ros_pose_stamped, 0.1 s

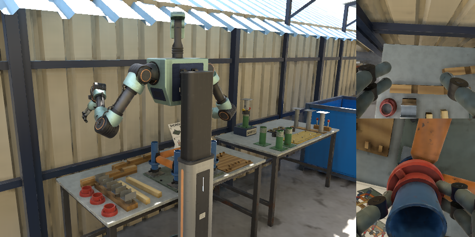R 326 -355 190, 1 0 -100, -32 95 -1, 49, tips 0 -34 145, 12 32 146, -12 33 146. L 500 321 417, 52 0 -85, 0 -100 0, 62, tips 0 40 145, 12 -39 146, -12 -39 146. Base. Camera -1225 1104 827, 74 -64 -22, -66 -76 1
right_pose: {position: {x: 0.3258, y: -0.3553, z: 0.1897}, orientation: {x: -0.161, y: 0.987, z: -0.002, w: 0.003}}
right_gripper: {position: 0.0489}
right_thumb: {thumb_x: 0.0000, thumb_y: -0.0335, thumb_z: 0.1449}
right_index: {index_x: 0.0115, index_y: 0.0321, index_z: 0.1460}
right_middle: {middle_x: -0.0115, middle_y: 0.0328, middle_z: 0.1459}
left_pose: {position: {x: 0.4996, y: 0.3210, z: 0.4174}, orientation: {x: 0.962, y: 0.001, z: 0.272, w: 0.001}}
left_gripper: {position: 0.0616}
left_thumb: {thumb_x: 0.0000, thumb_y: 0.0401, thumb_z: 0.1454}
left_index: {index_x: 0.0115, index_y: -0.0386, index_z: 0.1464}
left_middle: {middle_x: -0.0115, middle_y: -0.0387, middle_z: 0.1464}
base: {forward: 0.0000, left: 0.0000, turn_left: 0.000}

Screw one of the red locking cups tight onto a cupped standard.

right_pose: {position: {x: 0.3245, y: -0.3563, z: 0.1813}, orientation: {x: -0.127, y: 0.992, z: 0.000, w: -0.001}}
right_gripper: {position: 0.0340}
right_thumb: {thumb_x: 0.0000, thumb_y: -0.0024, thumb_z: 0.1343}
right_index: {index_x: 0.0115, index_y: 0.0080, index_z: 0.1397}
right_middle: {middle_x: -0.0115, middle_y: 0.0078, middle_z: 0.1396}
left_pose: {position: {x: 0.5006, y: 0.3201, z: 0.4176}, orientation: {x: 0.962, y: 0.001, z: 0.272, w: 0.001}}
left_gripper: {position: 0.0619}
left_thumb: {thumb_x: 0.0000, thumb_y: 0.0404, thumb_z: 0.1454}
left_index: {index_x: 0.0115, index_y: -0.0389, index_z: 0.1464}
left_middle: {middle_x: -0.0115, middle_y: -0.0390, middle_z: 0.1465}
base: {forward: 0.0001, left: 0.0000, turn_left: 0.000}
